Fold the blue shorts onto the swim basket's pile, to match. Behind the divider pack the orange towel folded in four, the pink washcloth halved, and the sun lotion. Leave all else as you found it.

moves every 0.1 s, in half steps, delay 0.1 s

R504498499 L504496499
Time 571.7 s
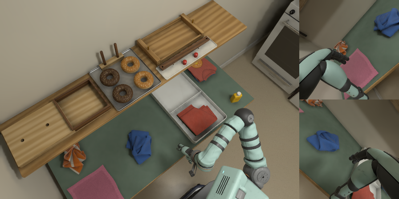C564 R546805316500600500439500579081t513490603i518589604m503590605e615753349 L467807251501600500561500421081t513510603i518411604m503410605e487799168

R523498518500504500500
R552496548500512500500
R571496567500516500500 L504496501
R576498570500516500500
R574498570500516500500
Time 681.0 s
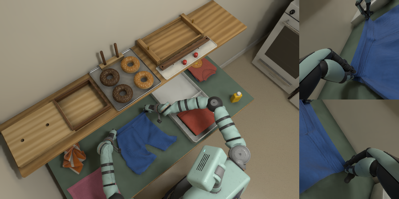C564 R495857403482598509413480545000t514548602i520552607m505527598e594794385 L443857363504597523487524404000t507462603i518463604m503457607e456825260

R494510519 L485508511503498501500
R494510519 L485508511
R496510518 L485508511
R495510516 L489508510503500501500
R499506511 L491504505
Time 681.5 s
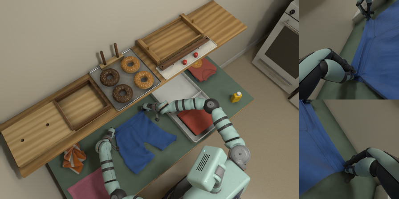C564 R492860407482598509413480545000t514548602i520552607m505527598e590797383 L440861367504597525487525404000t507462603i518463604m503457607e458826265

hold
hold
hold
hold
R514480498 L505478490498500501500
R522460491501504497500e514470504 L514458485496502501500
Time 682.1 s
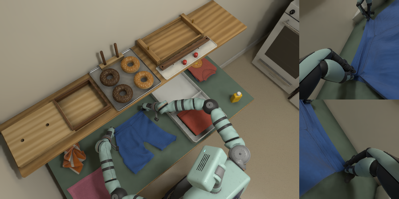C564 R492859407482598509413480545000t514548602i520552607m505527598e591797384 L440860367504597525487525404000t507462603i518462604m503457607e458826265

R525452487501506497500e518464503 L519448481497502503500
R527452487499504498500e518466503 L519446481497502503500
R525452487499504498500 L517448482
R523454488499504496500 L518450484496502501500
R525454487499506496500 L518450484496502501500
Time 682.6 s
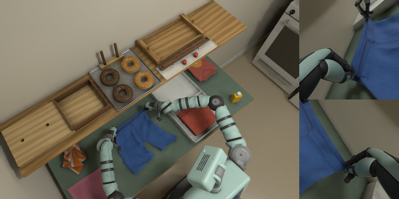C564 R497847403483598509414481548000t514548602i520552607m505527598e596787385 L446847363503598522485522404000t507462603i518462604m503457607e455819261

R527452487 L518450484496502501500
R532452483501504497500 L527450479
R540454480501506497500 L533452472
R543454477499506498500 L535454472
R543456477499506498500 L535454472
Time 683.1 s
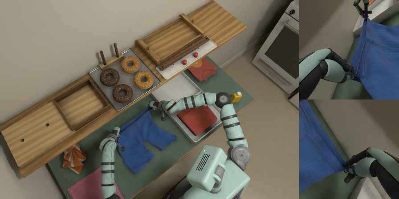C564 R505835398485598510417482552000t514548602i520552607m505527598e605778385 L454835358503598521484521403000t507462603i518462604m503457607e452812256

R541456478499506498500 L535454472
R541456478500506500500 L535454472500502500500
R542456475502506499500 L537454473
R542456475501508497500e528468489 L537454473
R541456478e529468486 L535454472e498468486
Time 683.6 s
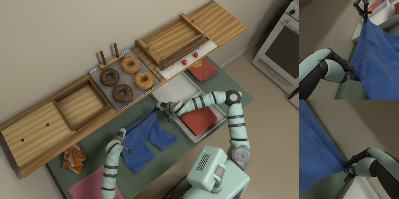C564 R516824391485598511420482556000t514548602i520552607m505527598e614770383 L464823352503598521483521404000t507462603i518462604m503457607e451806251

R541456478499506498500 L535454472
R542454475500506500500 L537454471
R541458476499506498500 L534458474
R525474487 L520472483
R512490498 L506488492
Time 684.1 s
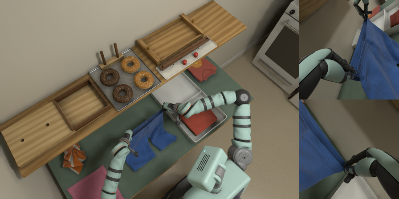C564 R525814385486598511422482560000t514548602i520552607m505527598e622763380 L473813346503598521483521404000t507462603i518462604m503457607e451798247

hold
R503498503502502499500
Rt506523483 L499496496500502500500
Rt506515489i497480489
Ri497481489
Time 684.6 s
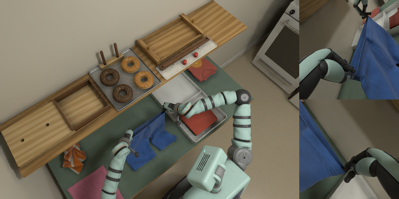C564 R525814386486598511422482560000t512560595i519542603m505528599e622763380 L473813346504598521482521404000t507462603i518462604m503457607e451799247

hold
Rt506515488
hold
hold
hold
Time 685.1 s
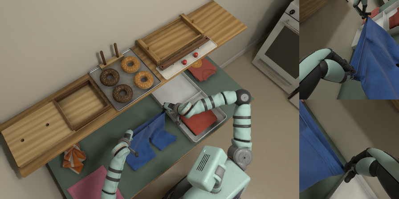C564 R524814386486598511422482560000t512560595i518542603m505528599e622763380 L473813346504598520482521404000t507462603i518462604m503457607e451799247

Rt506514489
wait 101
R506476492507498508500 L498476486511496501500
R506456481515498518500 L496456474521494499500
R507448477516498522500 L494448468525494498500
R505448477516498522500 L494448470526494496500
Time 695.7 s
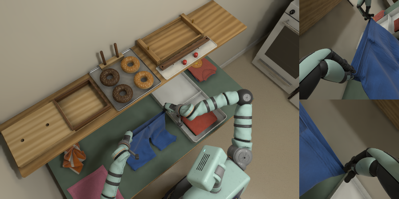C564 R524807382475595518424469557000t512560595i518542603m505528599e626762379 L473806343503594533485533407000t507462603i518462604m503456607e451797240

R504450480518498522500 L493450473526494496500
R504450482518498522500 L493452473527494498500
R504452482516498522500 L493452473527494498500
R504450480516498522500 L493450473526494496500
R506450479518498522500e509494495 L495448472526494496500
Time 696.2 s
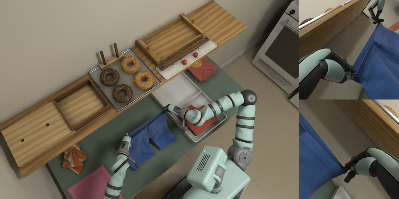C564 R524793377456584531432446549000t512560595i518542603m505528599e629761378 L472793337504583555492555417000t507462603i518462604m503456607e452795226

R505450477518498522500 L495450472527494498500
R506450479516498524500 L495450472527492498500
R501454485516498522500 L494454477525492498500
R491470503512500517500 L484468497519492500500
R478484524511502513500 L472484518513490500500
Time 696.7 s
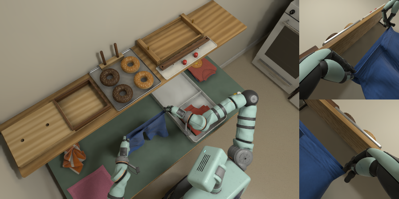C564 R522782373440569541443428539000t512560595i518542603m505528599e629761378 L470782333501569572498572431000t507462603i518462604m503456607e455792217

R473492534508504512500 L467490528510490499500
R473494534508504510500 L465492528510490499500
R475492532508504510500e475510508 L466490526511488501500
R475492532508504510500e473510507 L469488527509488501500
R471494541e475514508 L465492535507490502500
